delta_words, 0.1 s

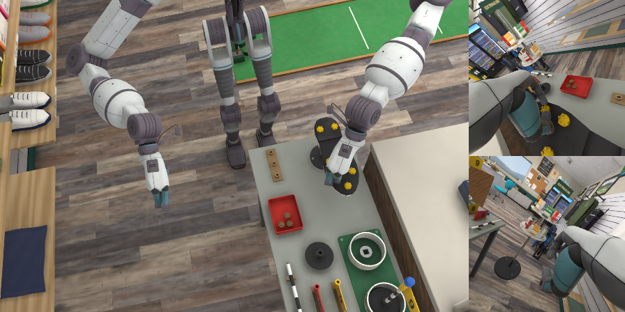R -323 1264 532, 2 93 -37, 16 -37 -91, 13, tips 24 35 134, 26 82 136, 9 54 93. L 220 1322 633, -1 100 -4, 43 4 90, 8, tips 23 -37 133, 27 -75 136, 9 -55 79. Base. Camera 2255, -7 88 48, 100 8 0

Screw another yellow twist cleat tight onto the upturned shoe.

R left 1 open 1t500500500i500499500m500500500 L left 2 away 1 cw 14 tipleft 1 close 8t502493497i501509495m500500500 B500500500
